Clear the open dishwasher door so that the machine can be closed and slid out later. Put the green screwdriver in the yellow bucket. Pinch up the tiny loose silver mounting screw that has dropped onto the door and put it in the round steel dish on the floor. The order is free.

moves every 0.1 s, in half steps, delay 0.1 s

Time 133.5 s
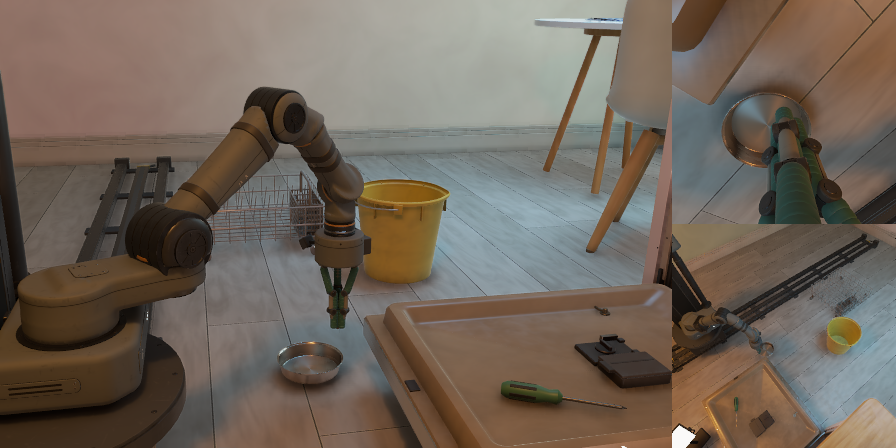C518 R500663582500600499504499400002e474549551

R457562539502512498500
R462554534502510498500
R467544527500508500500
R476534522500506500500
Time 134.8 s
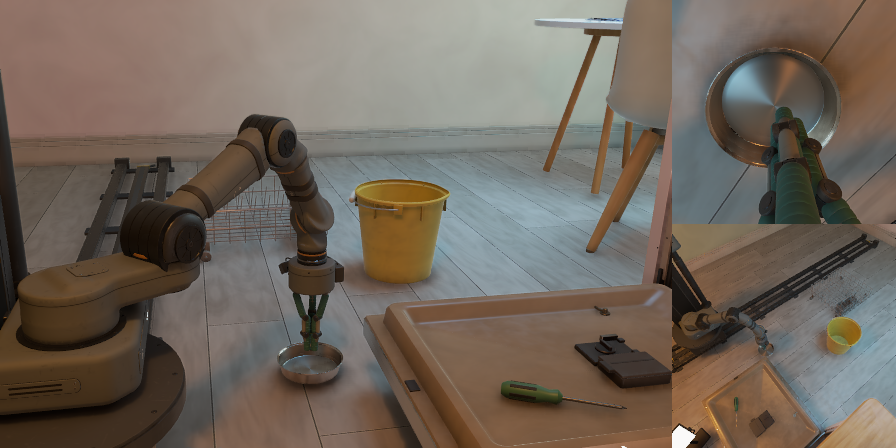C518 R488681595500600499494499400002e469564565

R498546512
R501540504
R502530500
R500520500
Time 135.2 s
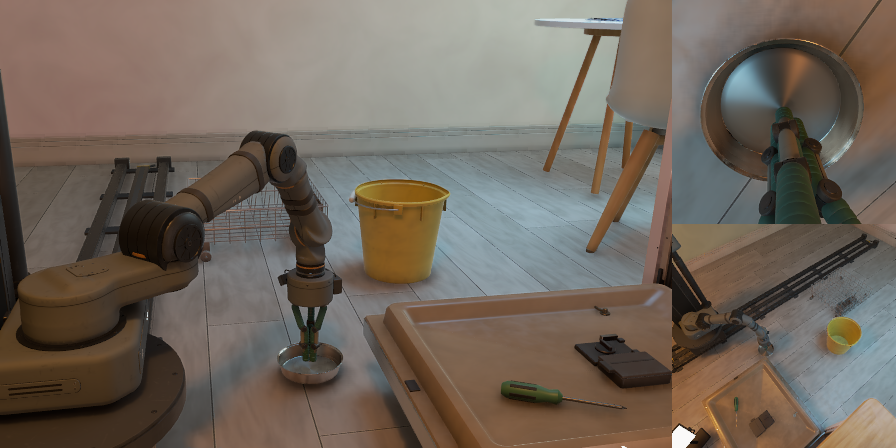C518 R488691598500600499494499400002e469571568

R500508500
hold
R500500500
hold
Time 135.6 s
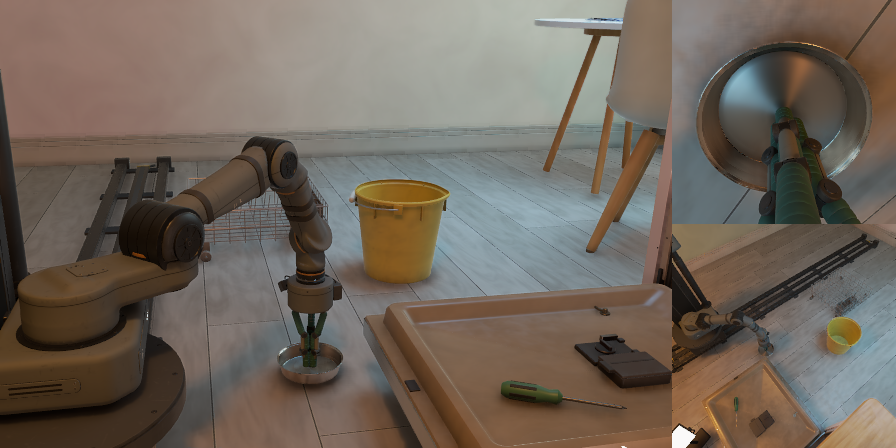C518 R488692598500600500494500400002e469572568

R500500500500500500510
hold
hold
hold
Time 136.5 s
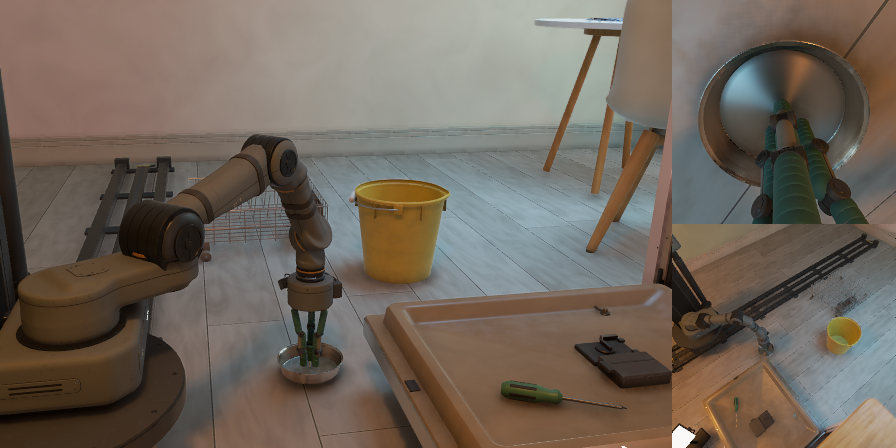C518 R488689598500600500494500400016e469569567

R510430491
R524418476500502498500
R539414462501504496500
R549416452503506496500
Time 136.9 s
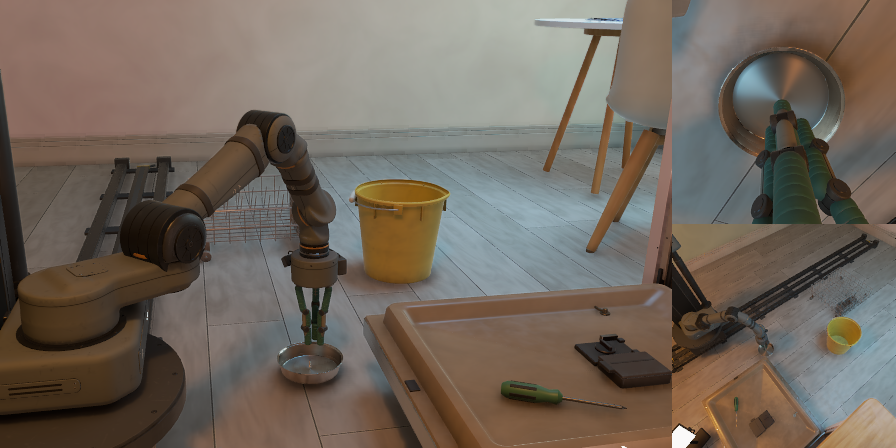C518 R493672593502600501492501400016e469555559

R552420446503506496500
R554420444501506496500
R554422444501506496539
R557426443501506496500
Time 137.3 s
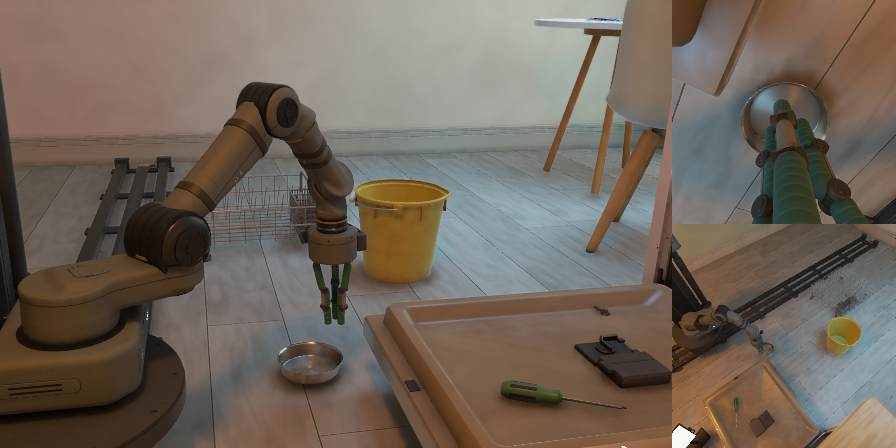C518 R504654581506600503488504401016e472542545

R559432439501506496500
R566440436501506496500
R569448431501506496500
R571460427501504496500
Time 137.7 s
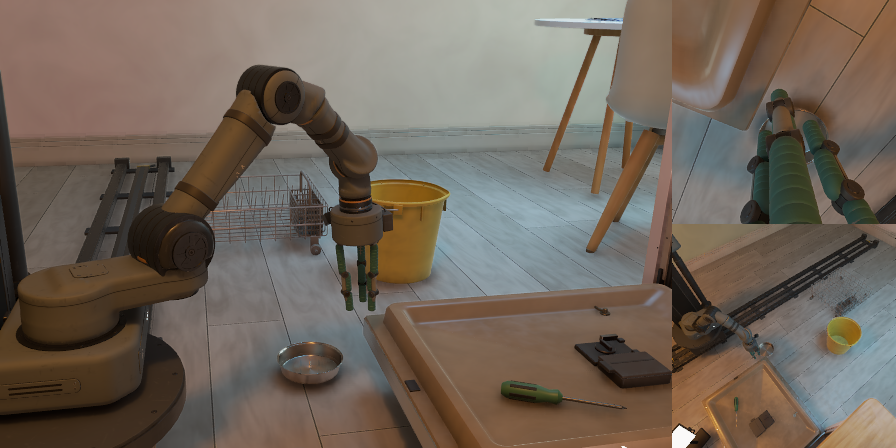C518 R518640567509600504484506402045e474535532

R574472423501504496500
R576484422501504496500
R576492422503506496500
R579498420503506496500
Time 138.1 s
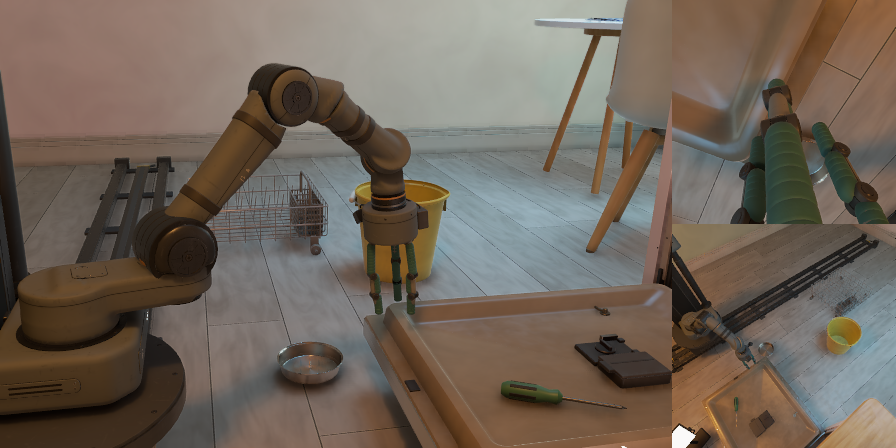C518 R535636549512599505480507402055e482535520

R579500420501504496500
R579500420501504494500
R576502422501504494500
R577502420503506494500
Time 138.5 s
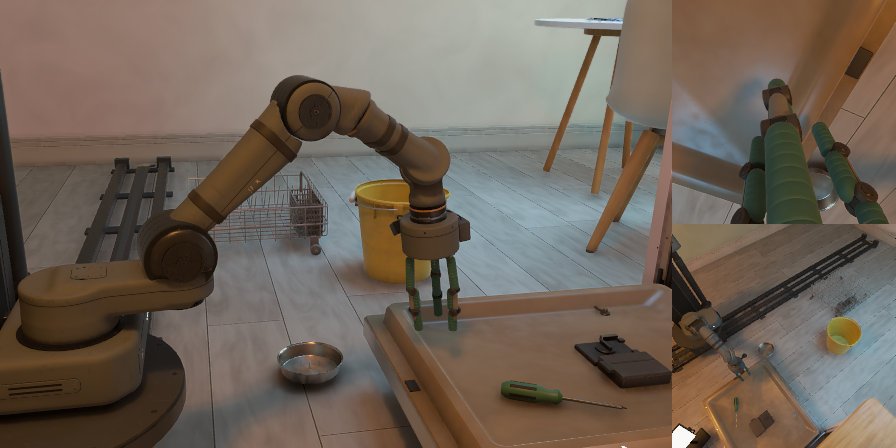C518 R552636532515599506477509403055e491540509

R578500422
R577500420503504496500
R574502423501504496500
R571500429501504494500
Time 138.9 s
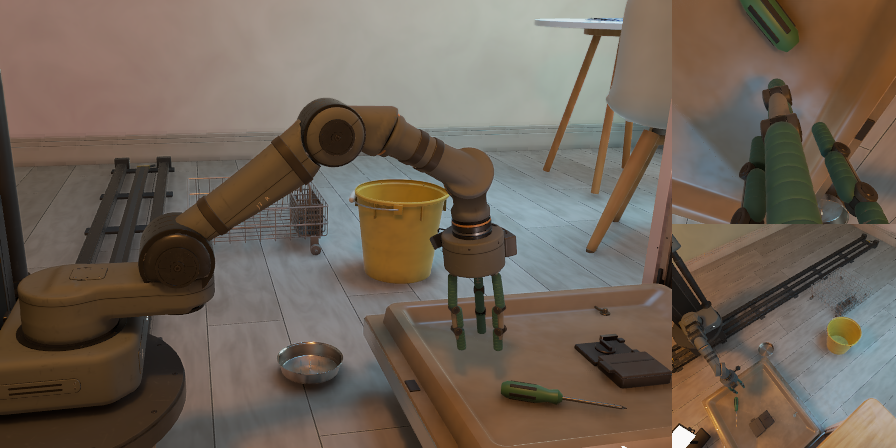C518 R568636515517598507475511404055e500548499

R563500438
R552500446501502496500
R544502457501502496500
R534500469501502496500
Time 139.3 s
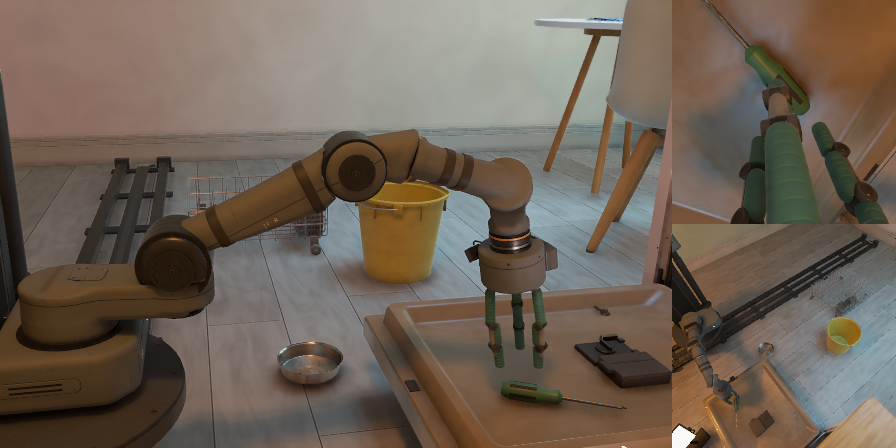C518 R580636503519598507473512404055e507558492

R524500480
R514498488
R505500495
hold
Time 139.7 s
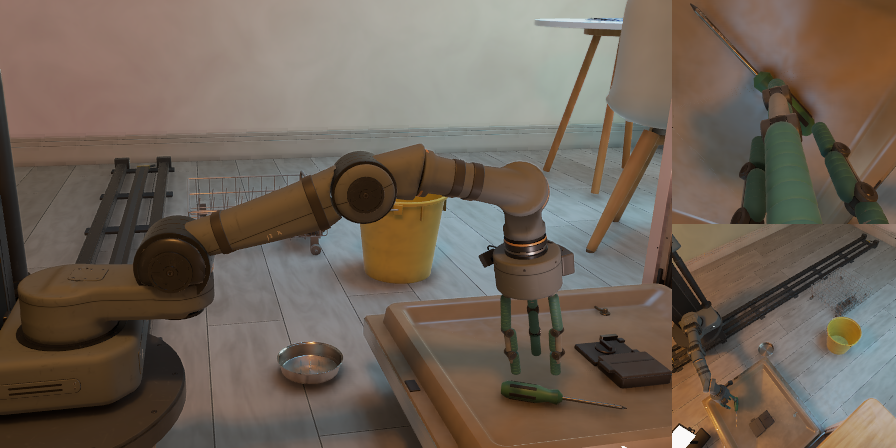C518 R583636499520598507473512405055e510563490

hold
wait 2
R500500502
hold
R500500502
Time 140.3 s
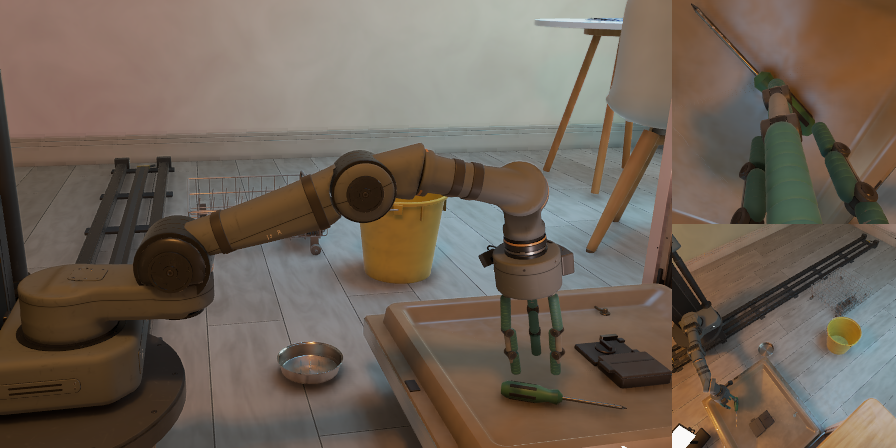C518 R583636500520598507473512405055e509563490

hold
hold
R504514499500502500500
R506530499498504502500
R508544499
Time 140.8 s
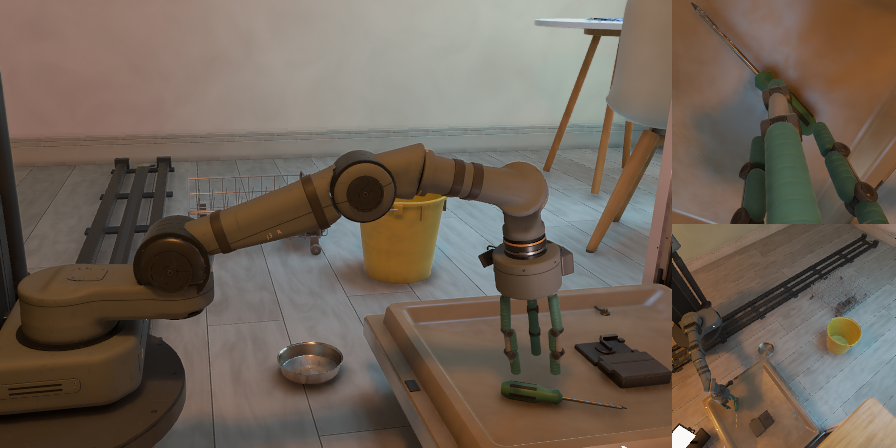C518 R583638500520598507472512405055e510565490

R510550500498502500500
R510548500
R510540504
R508528501
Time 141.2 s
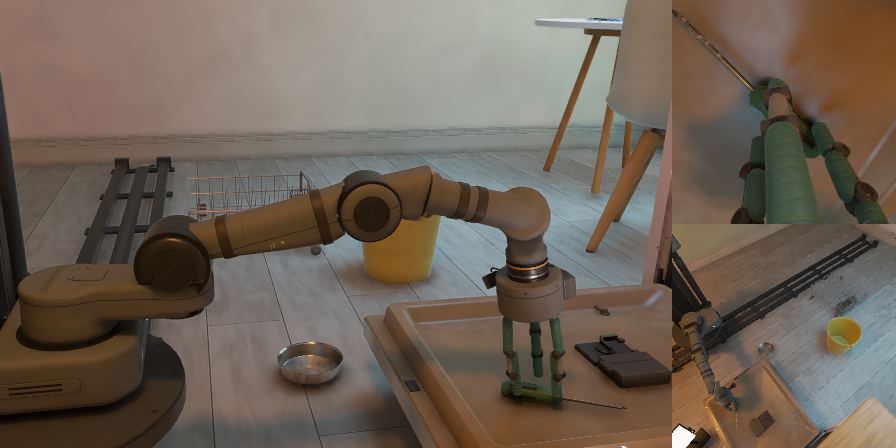C518 R585648500520598505470511405055e513573491

R504520501
R502510500
R502504500
hold
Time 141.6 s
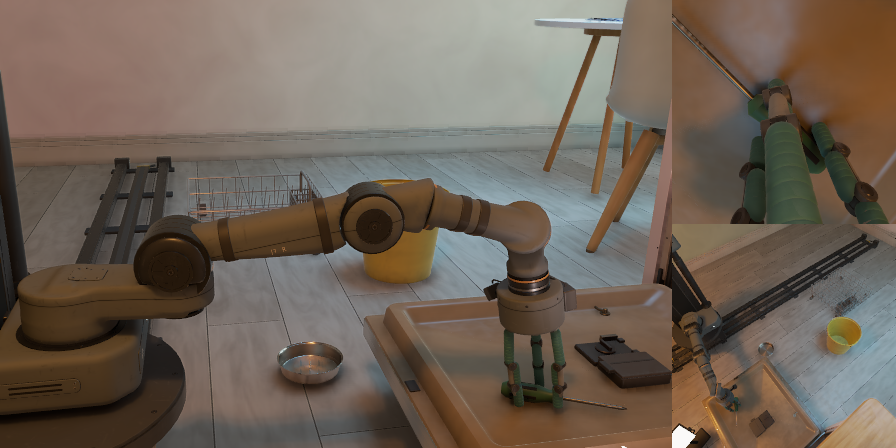C518 R586651500520598505470511405055e513575491

hold
R502504500500498500492
R502506500500498500460
R502506500500498500460
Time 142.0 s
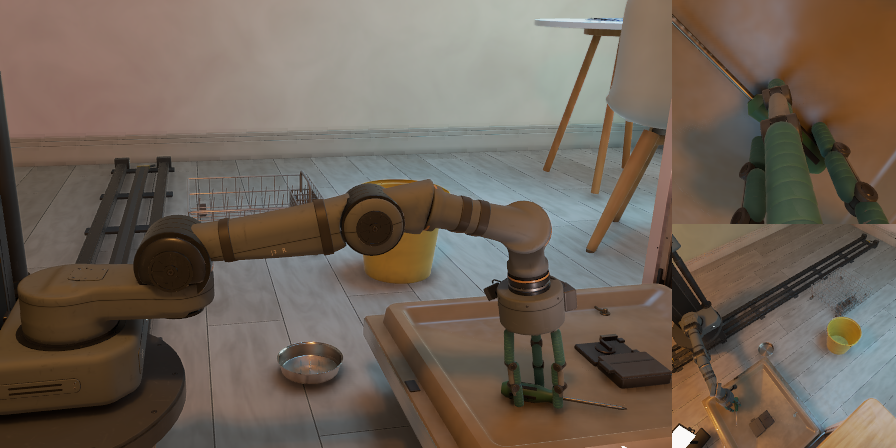C518 R586651500519598505471510405054e513576491

R504506501500500498460
R504504501500500498490
R504504501500500498490
R504504501500500498490
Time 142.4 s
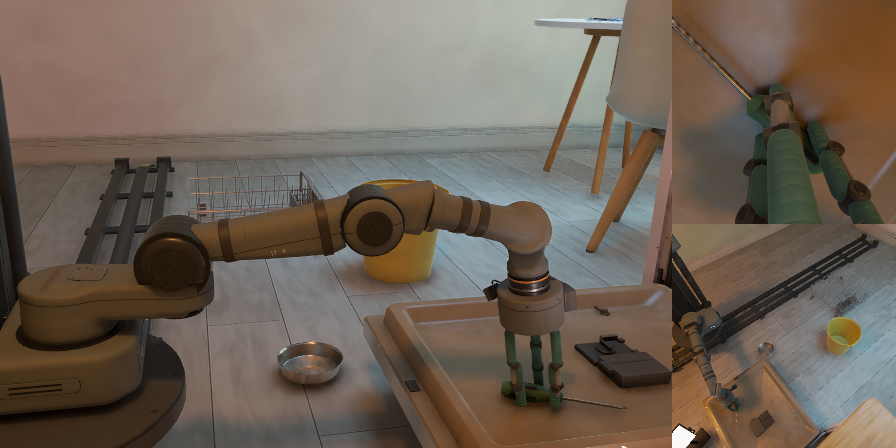C518 R586652500519598505471510405044e513576491

hold
hold
R502490500
R502472500
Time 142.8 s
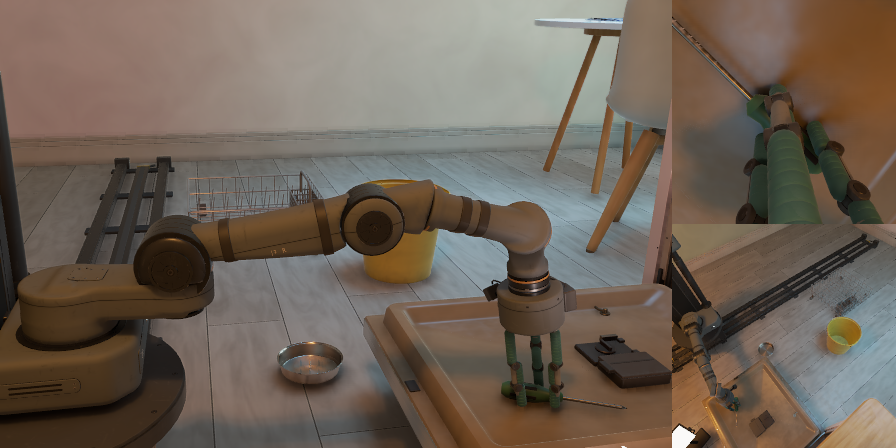C518 R586651500520598505471511405044e513575491

R498446500500500500500
R493432503
R483420513
R472418532
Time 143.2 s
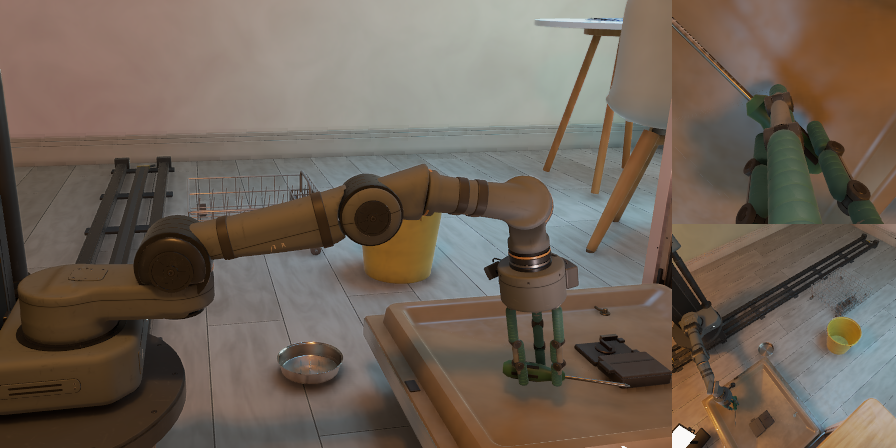C518 R585637501520598505471511405044e511569492

R458436558501500504500
R446462576505500509500
R441480585505500509500
R441484585505500507500
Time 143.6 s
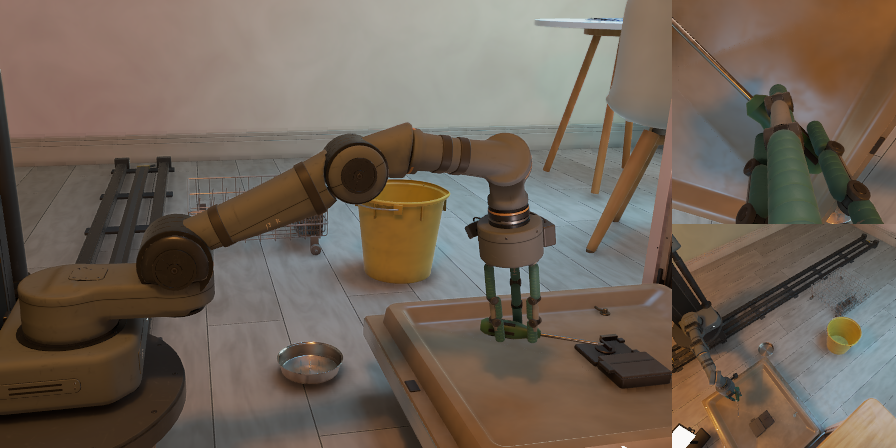C518 R574627516516598508471512405044e505555499

R440486587505500507500
R440486587505500507500
R442486589505500507500
R442486588503500507500
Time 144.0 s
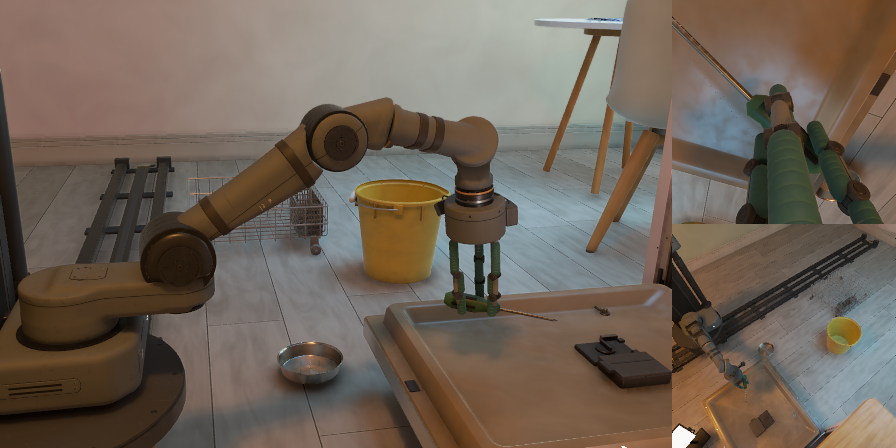C518 R561624536512599511470514406044e497547509

R441488585503500507500
R440486587505500507500
R442486588505500507500
R442486588505500507500
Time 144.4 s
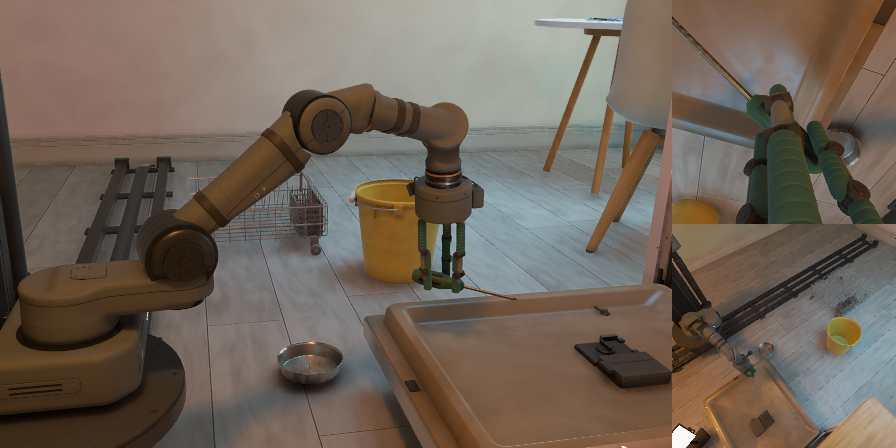C518 R548621555507599514469516406044e491544518

R443488586505500507500
R443486586505500507500
R442486589505498507500
R442486588505498507500
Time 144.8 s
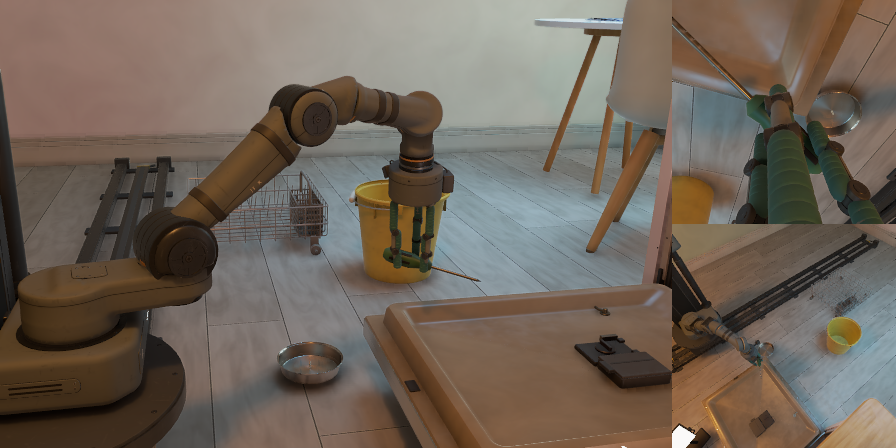C518 R536619574502598517469517406044e486543528

R447488582505500505500
R451488575505500505500
R456490566503500505500
R464492557504500503500
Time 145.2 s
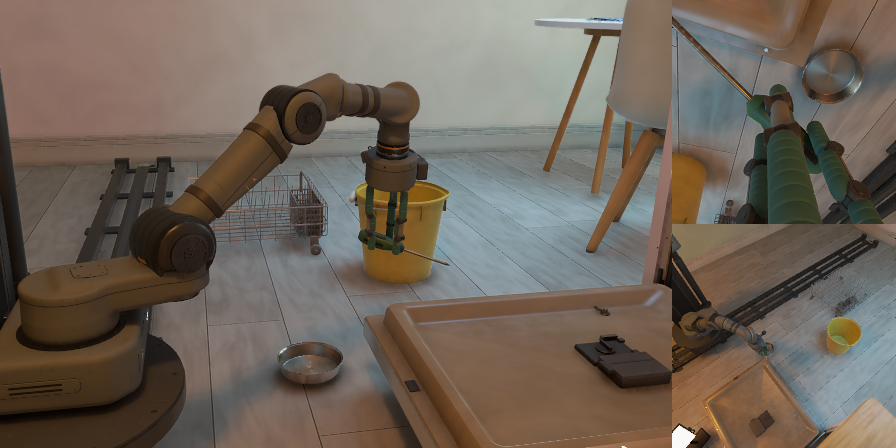C518 R525616590498598520468519407044e482545538

R470492546504500503500
R478494533
R489496518502500502500
R497498506
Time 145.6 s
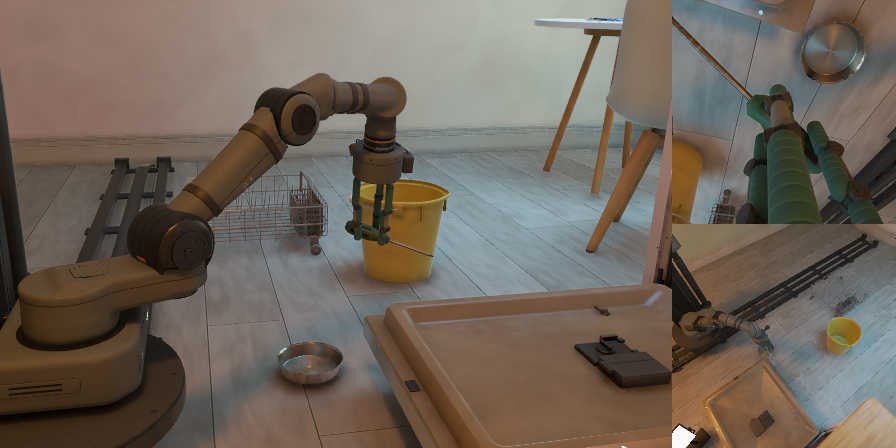C518 R520615598497598522468519407044e479547542

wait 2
R500500500
hold
B500502500
B500505500
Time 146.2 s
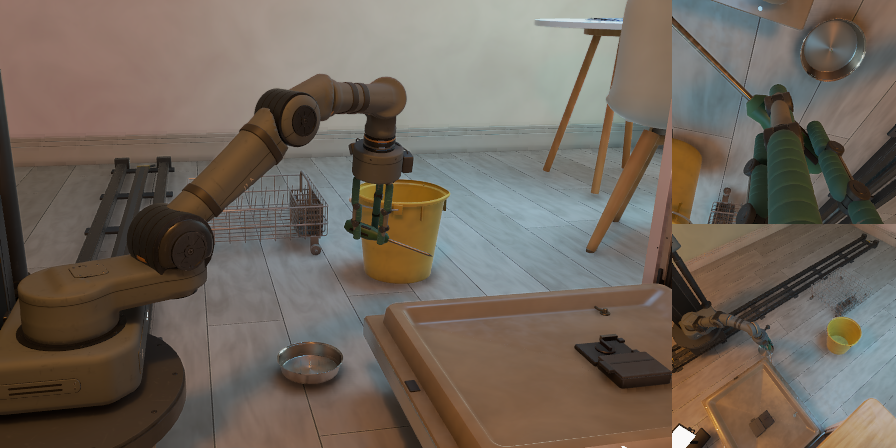C518 R520615598497598522468520407044e480547542

B500510500
B500515500
B500521500
B499526500
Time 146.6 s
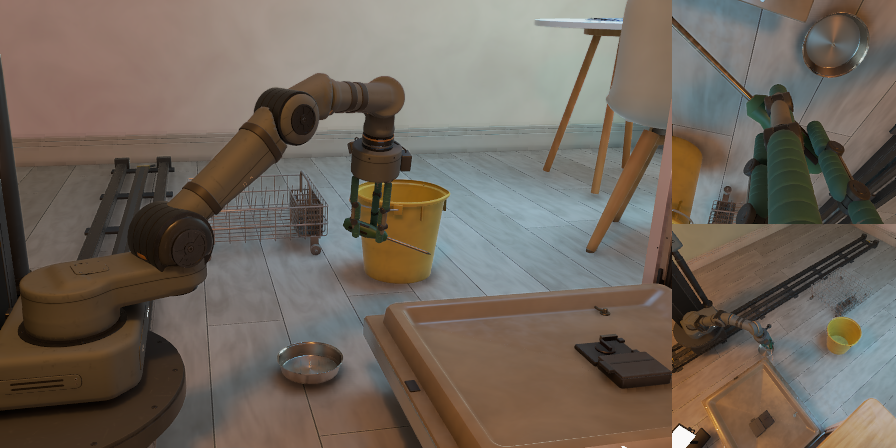C518 R519615603496598522468520407044e478547548

B499531500
B501536500
B501540500
B499544500
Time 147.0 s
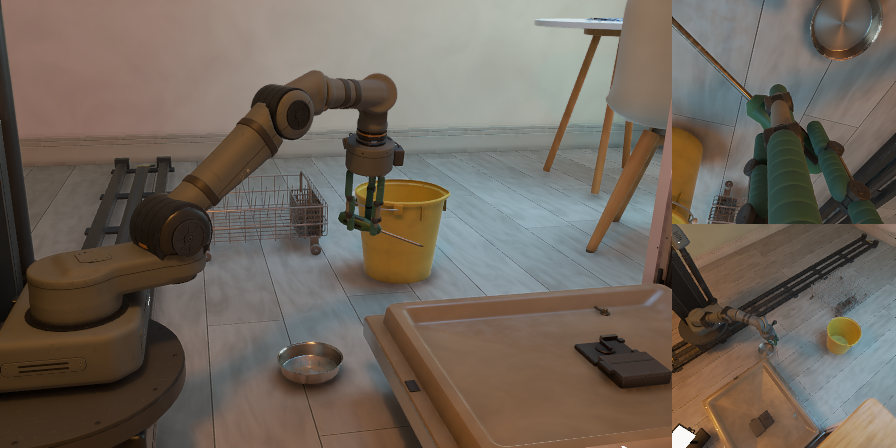C518 R516615617496598522468520407044e476547563

B499548500
B500553500
B500556499
B500560499
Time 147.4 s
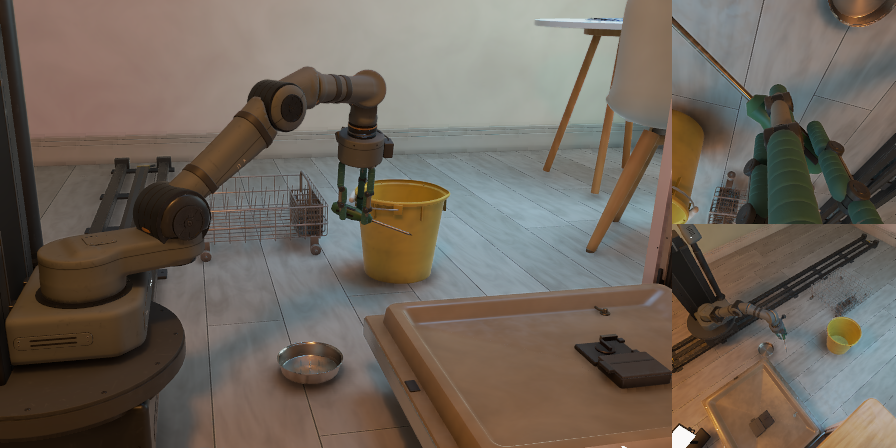C518 R512615638497598522468520407044e471547585

B500562500
B500565500
B500568500
B500570500
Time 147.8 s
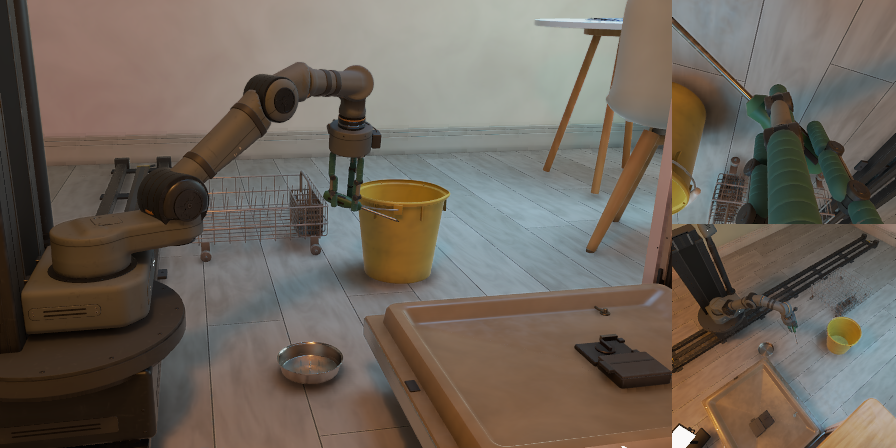C518 R506615665497598522468520407044e465547613

B500571500
B499572500
B499574500
B500574500
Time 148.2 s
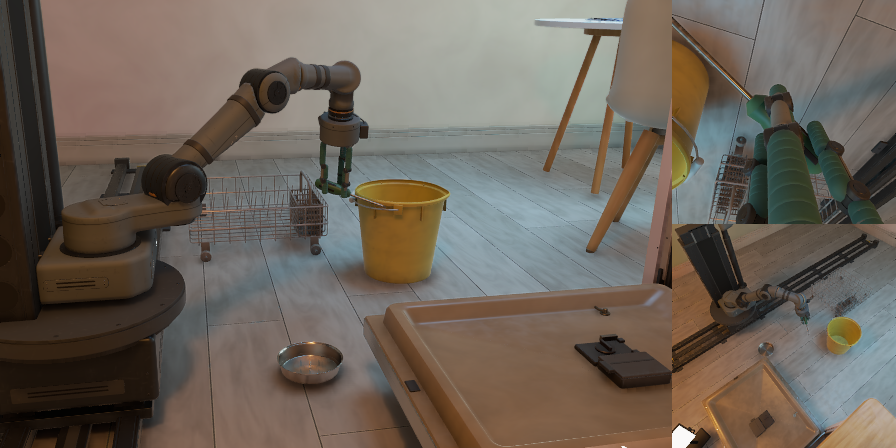C518 R500615696497598522468520407044e459547644

B500574500
B500574500
B500574499
B500573499
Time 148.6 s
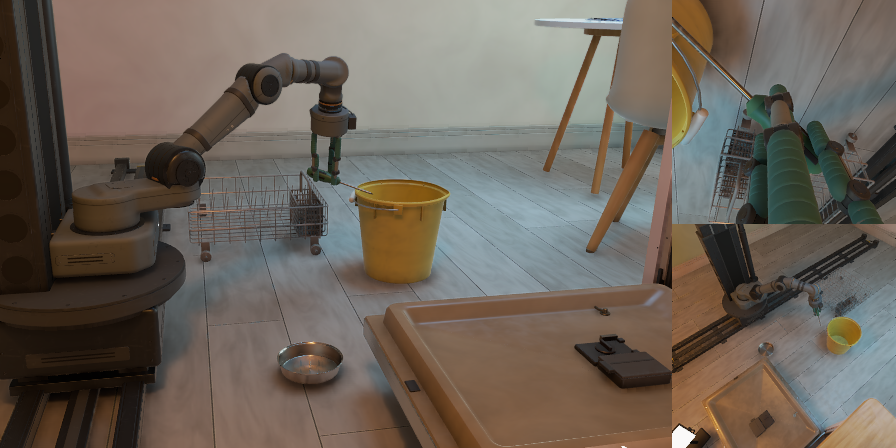C518 R494615728497598522468520407044e453547676

B500571500
B499569500
B499568500
B500565500
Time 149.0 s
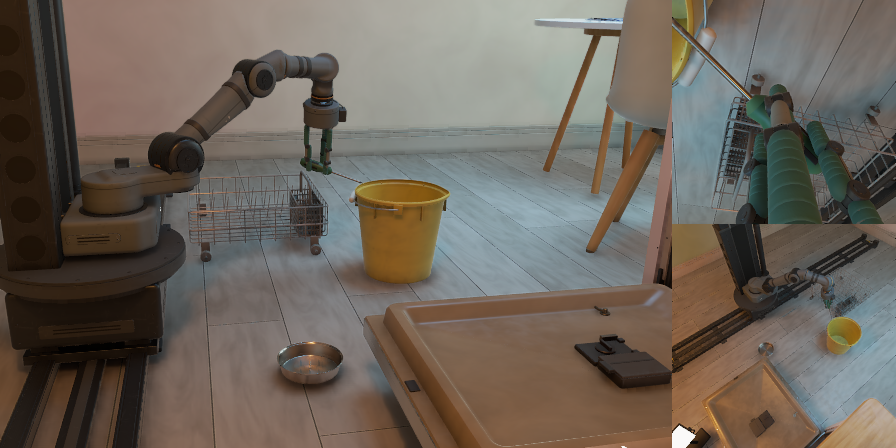C518 R487615758497598522468520407044e446547706

B500562500
B500559500
B500557500
B500553500
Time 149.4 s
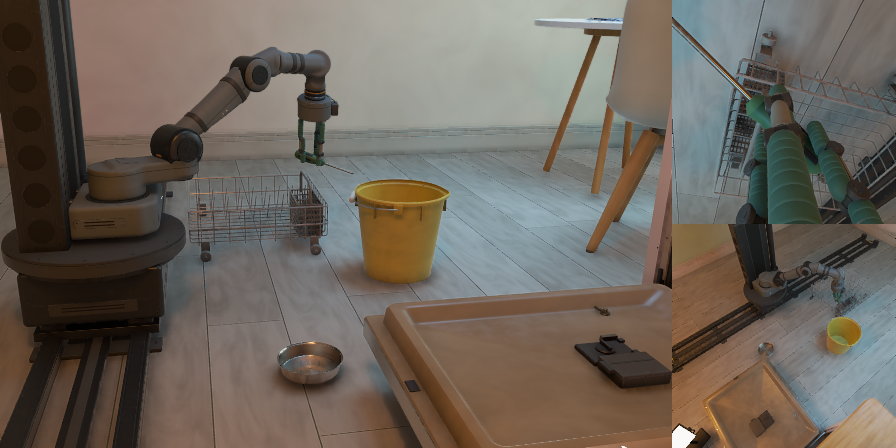C518 R482615784497598522468520407044e441547731

B500548500
B499544500
B499540500
B500535500
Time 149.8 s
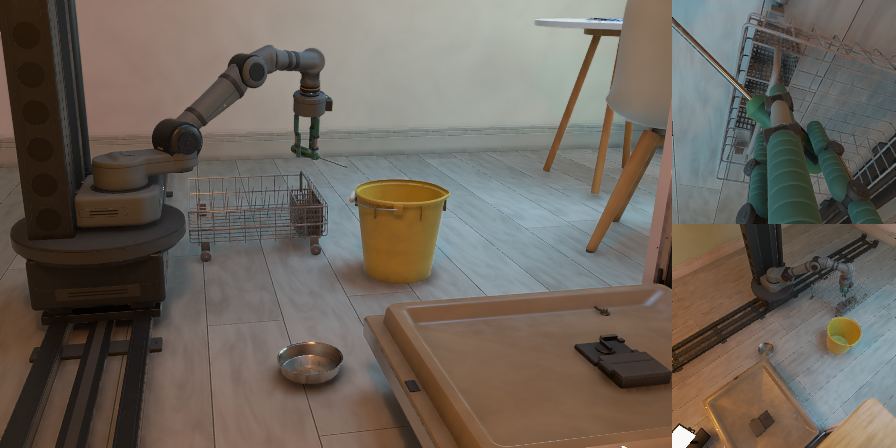C518 R478615804497598522468520407044e437547751

B500530500
B500525500
B500521500
B500515499
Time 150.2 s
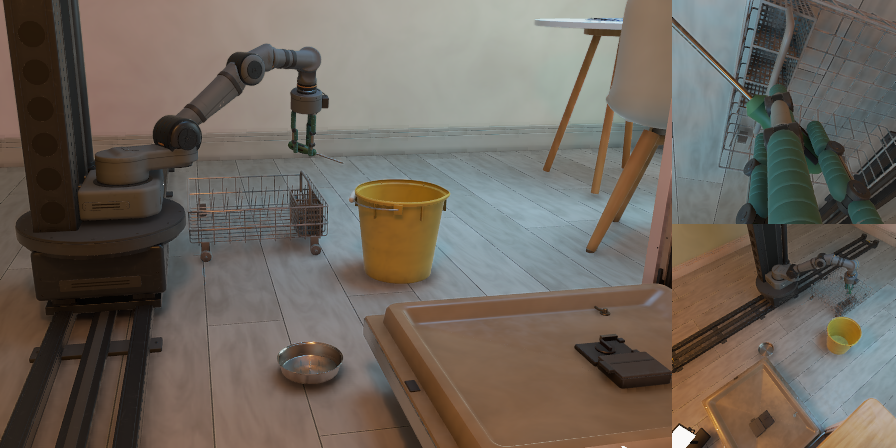C518 R476615817497598522468519407044e435547762

B500510500
B500505500
hold
hold
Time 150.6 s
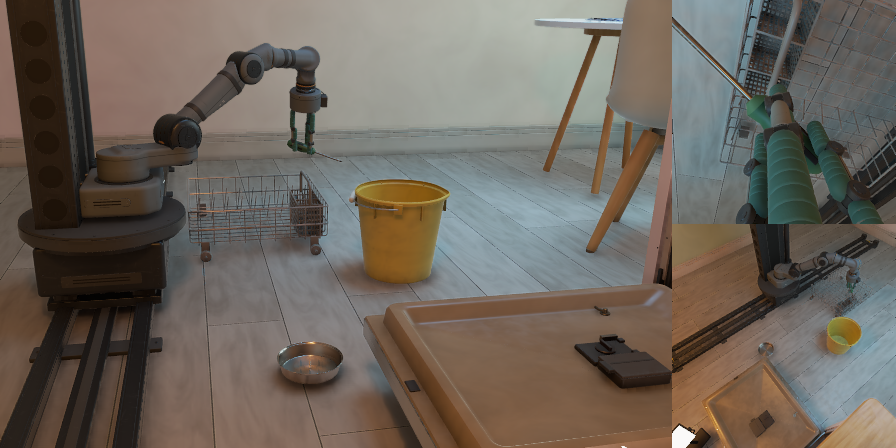C518 R475615820497598522468520407044e435547765

hold
hold
R494506489
R488514478
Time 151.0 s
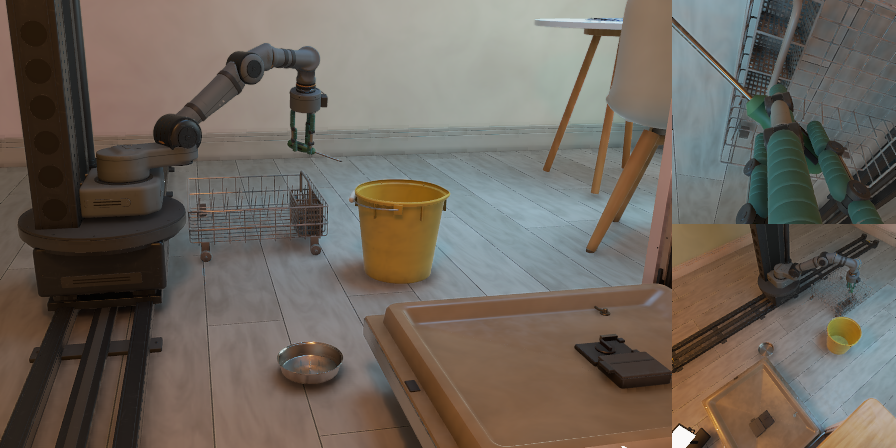C518 R475615820497598522468520407044e434546764

R483518467
R477526459
R471534446
R468544440
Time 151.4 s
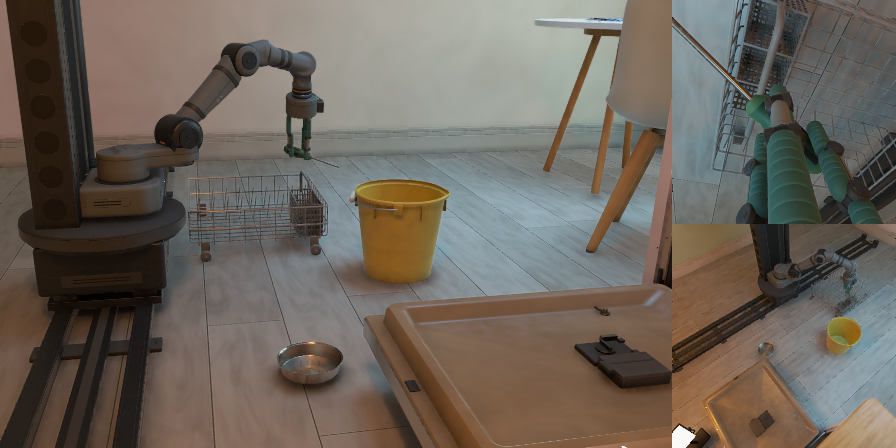C518 R471621812497597522468520407044e430537756

R469562444
R473582455500500502500
R484594473
R494600487
